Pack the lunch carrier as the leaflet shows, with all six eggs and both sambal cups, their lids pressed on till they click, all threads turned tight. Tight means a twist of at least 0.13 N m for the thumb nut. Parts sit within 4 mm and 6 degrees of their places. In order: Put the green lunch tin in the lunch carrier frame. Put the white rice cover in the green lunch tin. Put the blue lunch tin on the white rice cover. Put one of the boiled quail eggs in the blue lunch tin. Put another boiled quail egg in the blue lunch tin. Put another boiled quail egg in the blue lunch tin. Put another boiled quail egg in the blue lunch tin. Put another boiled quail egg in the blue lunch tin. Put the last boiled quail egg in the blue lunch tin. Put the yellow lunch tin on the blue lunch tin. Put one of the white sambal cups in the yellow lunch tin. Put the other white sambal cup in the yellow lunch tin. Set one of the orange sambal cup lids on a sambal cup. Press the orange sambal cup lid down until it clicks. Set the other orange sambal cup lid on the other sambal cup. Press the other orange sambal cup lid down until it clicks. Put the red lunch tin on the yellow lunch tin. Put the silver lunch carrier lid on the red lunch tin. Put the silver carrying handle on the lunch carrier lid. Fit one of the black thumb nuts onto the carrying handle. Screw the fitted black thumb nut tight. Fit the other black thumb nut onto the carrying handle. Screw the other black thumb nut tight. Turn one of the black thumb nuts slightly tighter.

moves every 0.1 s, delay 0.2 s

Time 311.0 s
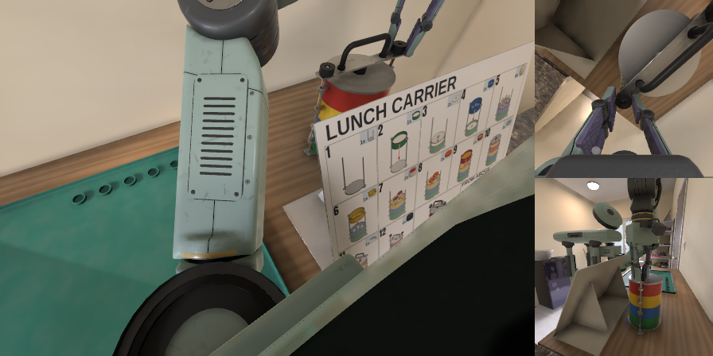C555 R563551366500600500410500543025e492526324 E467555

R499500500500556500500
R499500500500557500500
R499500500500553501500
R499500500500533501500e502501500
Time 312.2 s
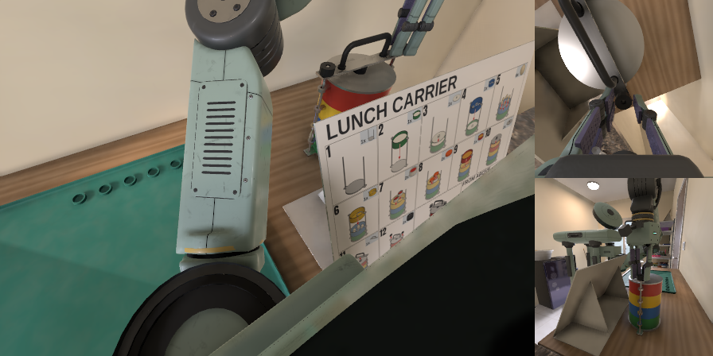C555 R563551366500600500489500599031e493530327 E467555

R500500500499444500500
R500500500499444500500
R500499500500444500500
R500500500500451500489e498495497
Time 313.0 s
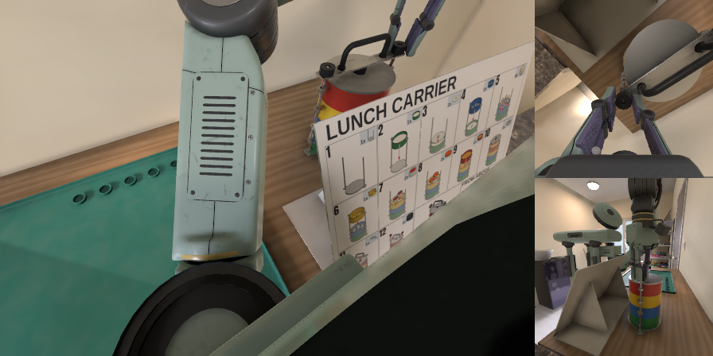C555 R563551366500600500402500518026e492525324 E467555

R500500500500555500500
R500500500500557500500
R500500500500556500500
R500500500500548500510
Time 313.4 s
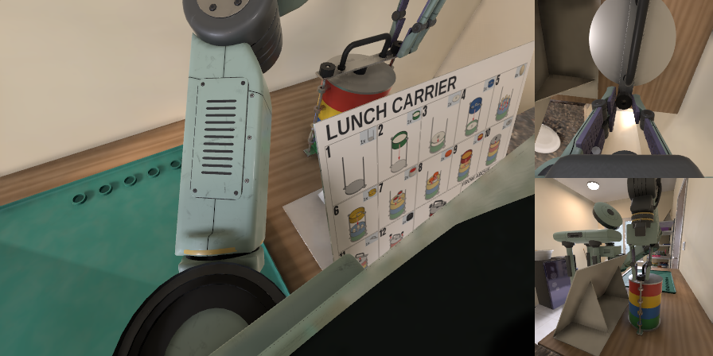C555 R563551366500600500452500588025e493529326 E467555

R500500500500511500506
R500500500500470500500
R500500500500448500500
R500500500500444500500
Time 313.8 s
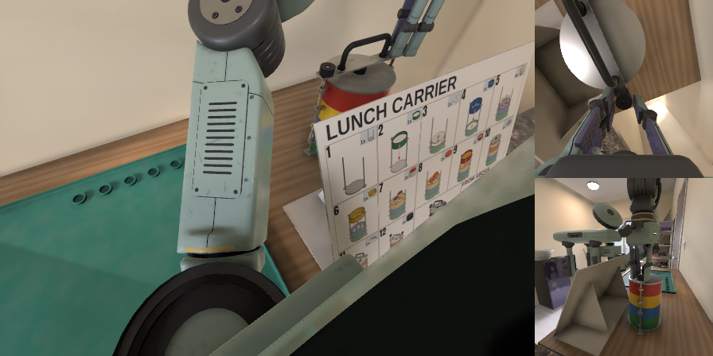C555 R563551366500600500488500599031e493531327 E467555

R500500500500443500500
R500500500500443500500
R499500500500444500500
R499500500500451500489
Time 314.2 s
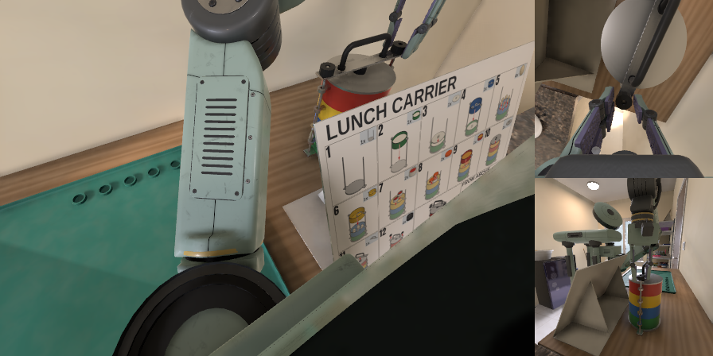C555 R563551366500600499420500560031e493528325 E467555

R500500500500488500500
R501499500500530499500
R501500500500552500500
R500500500500556500500
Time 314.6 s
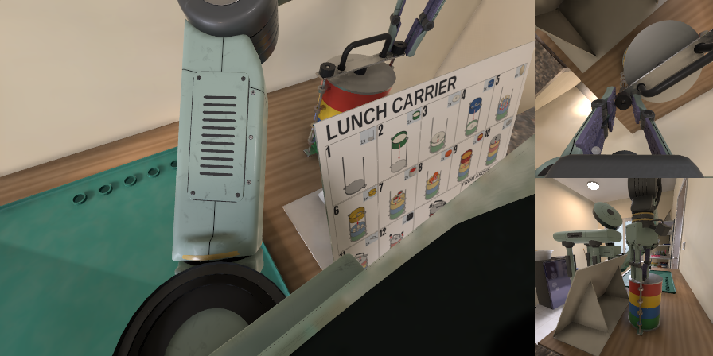C555 R563551366500600500403500525025e492525323 E467555

R501500500500557500500
R501500500500557499500
R501500500500556499500
R501500500500549500510
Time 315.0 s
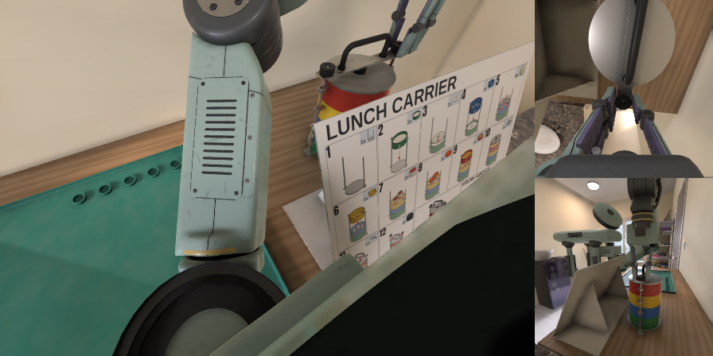C555 R563551366499600500452500587025e493529326 E467555

R500500500500511500506
R500500499500469500500
R499500500500447500500
R500500500500445500500
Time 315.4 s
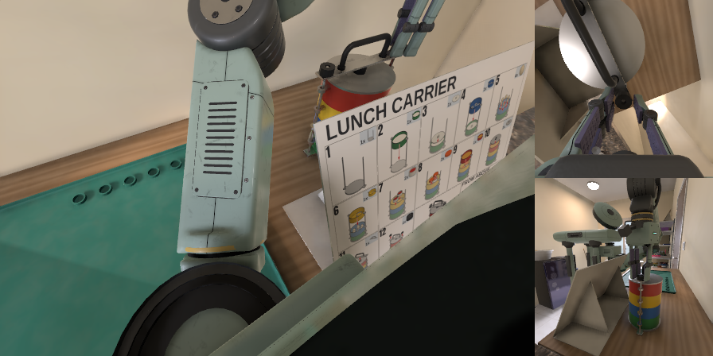C555 R563551366500600500488500599031e493531327 E467555

R500500500500445499500
R499500500500444500500
R499500500500443500500
R500500500500451500489
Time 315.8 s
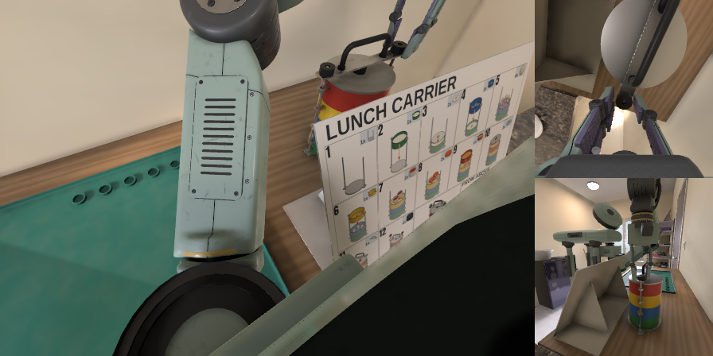C555 R563551366500600500420500560031e492527325 E467555

R500500500500490500500
R500499500500530500500
R500500500500552500500
R500500500500556500500
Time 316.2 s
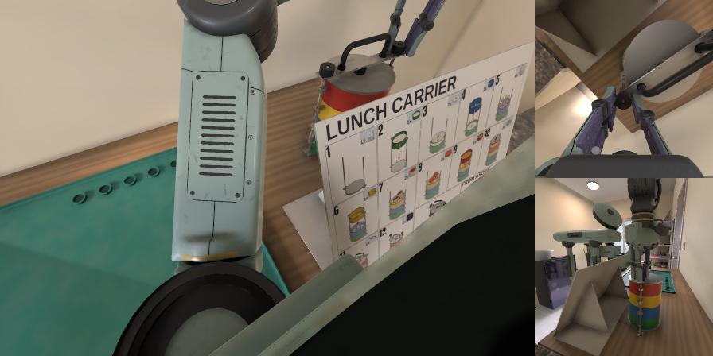C555 R563551366500600500403500526025e492525323 E467555

R500500500500556500500
R500500500500556500500
R500500500499557500500
R500500500499553500500
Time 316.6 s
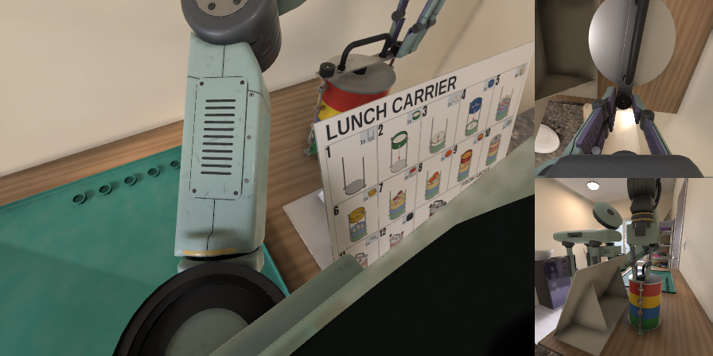C555 R563551366500600500452500588025e492528326 E467555

R500500500500533500500
hold
R500500500500502500500
hold
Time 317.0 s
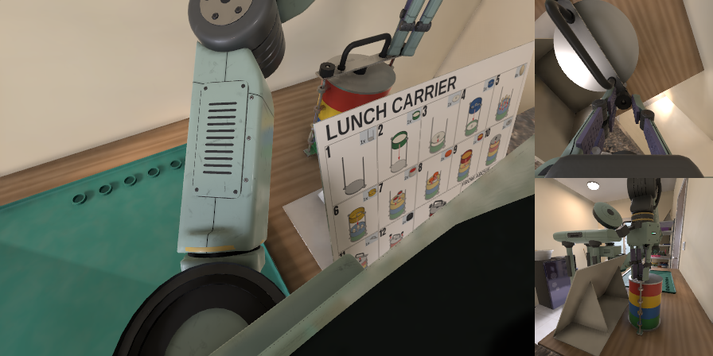C555 R563551366500600500509500600025e493531327 E467555

hold
R500500500500477500510
R500500500500454500506
R500500499500444500500
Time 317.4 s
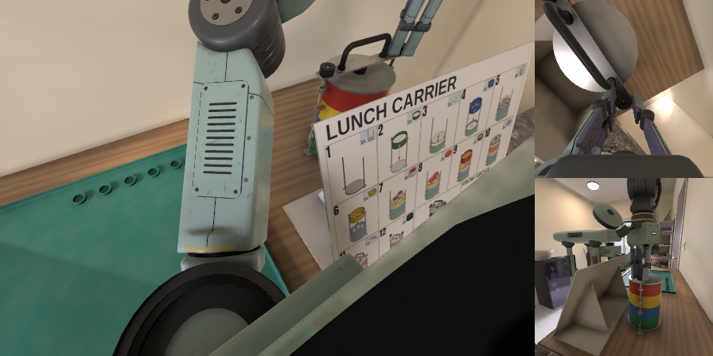C555 R563551366500600500508500600025e493531327 E467555

R500500500500443500500
R500500500500444500500
R499500500500445500500
R499499500500444499500
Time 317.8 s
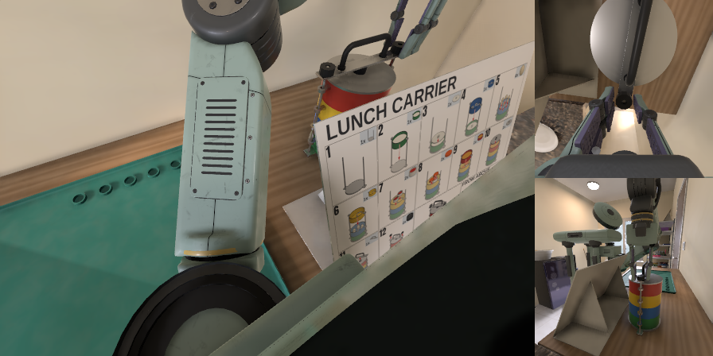C555 R564551366500600500441500581031e493528325 E467555

R500500500500451499489
R500500500500489500500e500502501
R500500500500530500500
R500500500500552500500
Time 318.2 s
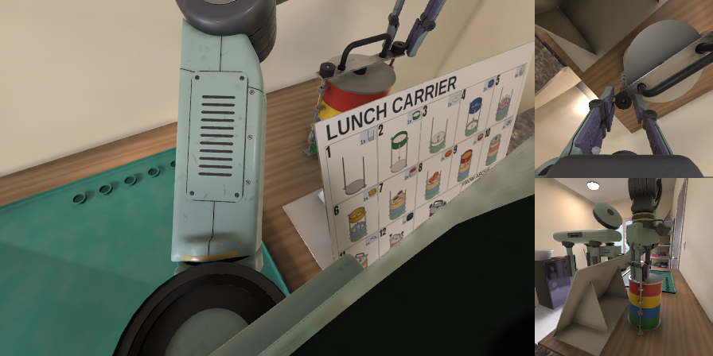C555 R563551366500600500401501517031e491525323 E467555

R500500500500557500500
R500500500500556500500
R500500500500556500500
R500500500500556500500
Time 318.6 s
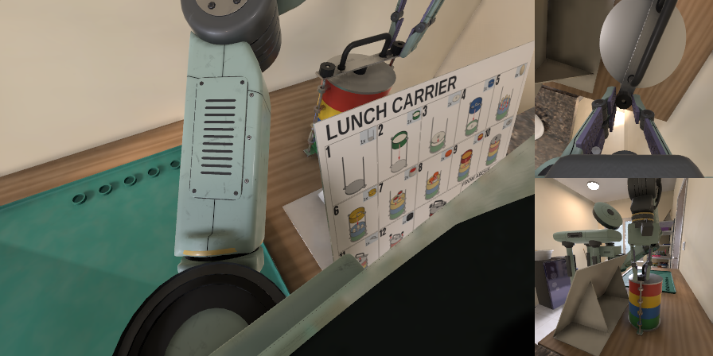C555 R563551366500600500428500569025e492528325 E467555

R500500500500548500510
R500500500500510500506e500498498
R499500500500470500500
R499500500500449500500
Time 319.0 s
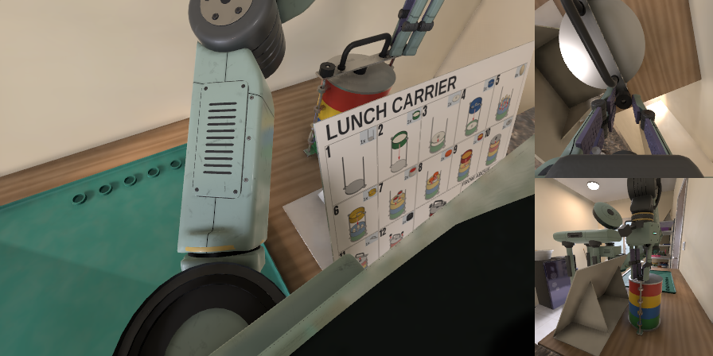C555 R564551366500600500496500600026e493531327 E467555

R500500500500445500500
R500500500500443500500
R500500499500443500500
R500500500500443500500
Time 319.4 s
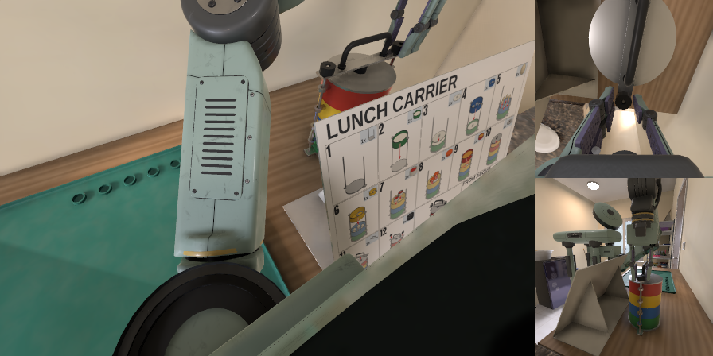C555 R563551366500600500443500582031e492528325 E467555

R500500500500450500489e499496498
R500500500500488500500
R500500500500531500500
R500500500500553500500
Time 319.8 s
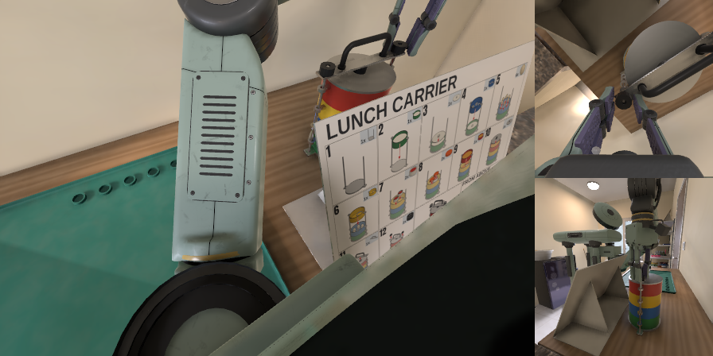C555 R563551366500600500401500513029e492525323 E467555

R500500500500557500500
R501500500500556500500
R501500500500556500500
R501500500500556500500
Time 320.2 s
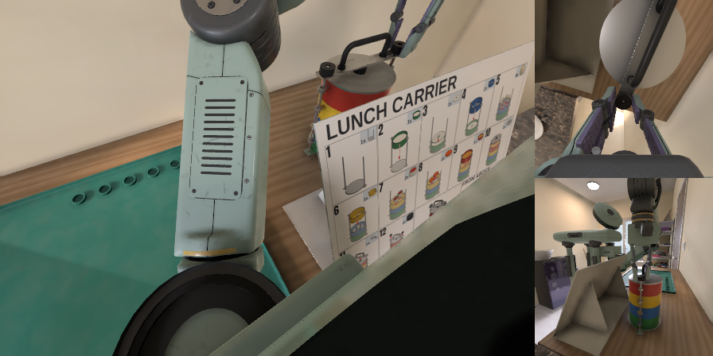C555 R563551366500600500428500569025e492528325 E467555

R501500500500548500510
R500500500500510500506
R500500500500469500500
R500500500500448500500e497489493
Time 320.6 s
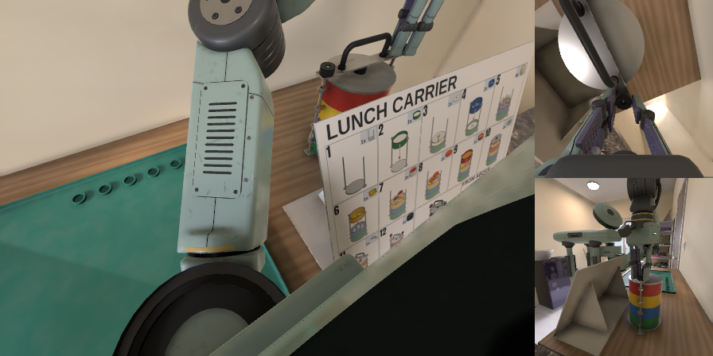C555 R564551366500600500500500600028e493531327 E467555

R500500500500444500500
R499499500500445500500
R499500500500444499500
R500500500500444499500
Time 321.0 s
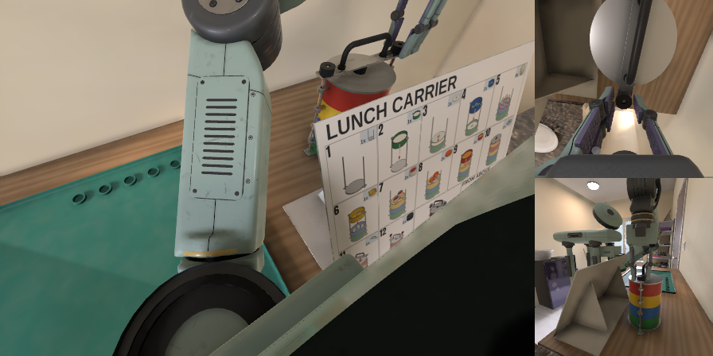C555 R564551366499600500433500575031e493528325 E467555

R500500499500452500489e499497498
R500500499500489500500
R500501500500530500500
R500500501500552500500
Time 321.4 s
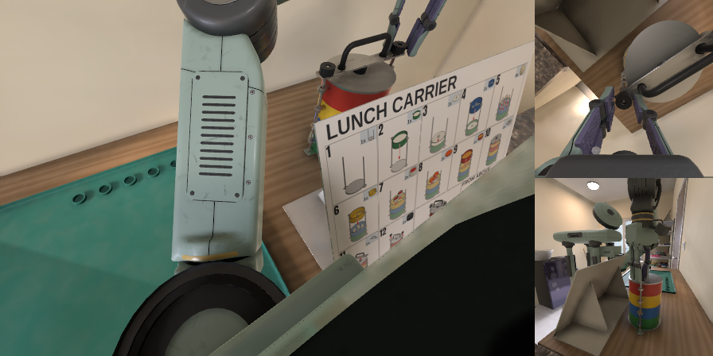C555 R563551366500600500401500513029e492525323 E467555

R501500501500556500500
R501500501500556500500
R501500500500558500500
R501500500500557500500
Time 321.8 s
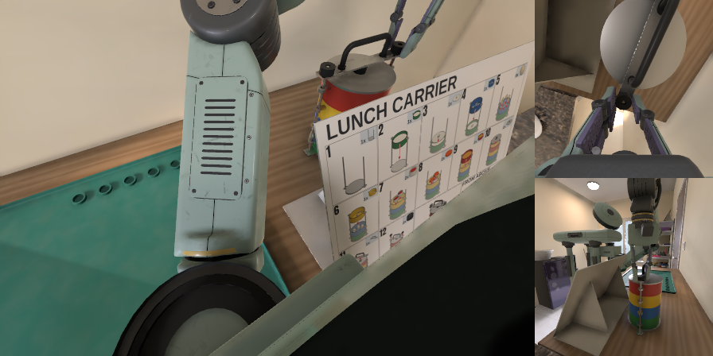C555 R563551366500600500434500575025e492528325 E467555

R501500500500553500500
R501500500500533500500
R501500500500512500500
hold
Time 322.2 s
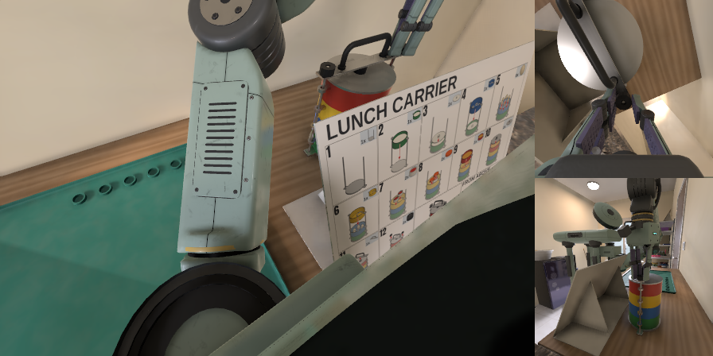C555 R563551366499600500499500600025e493531327 E467555

hold
R500500500500478499510
R500500500500455499505
R500500500500444500500
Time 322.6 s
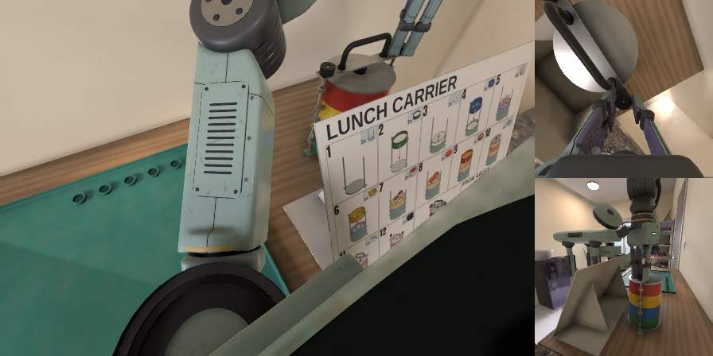C555 R563551366499600500507500600025e493532328 E467555

R500500499499444500500e498488493
R499500500500443500500
R499500500500443500500
R500500500500444500500
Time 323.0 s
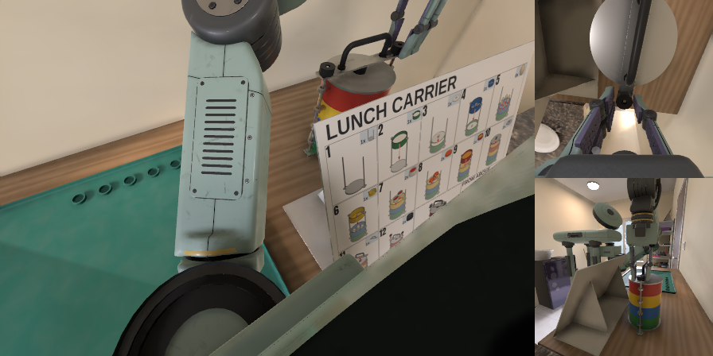C555 R564551366500600500442500582030e492528325 E467555

R500500500500452500490e499497498
R500499500500490500500
R500500500500531500500
R500500500500552500500
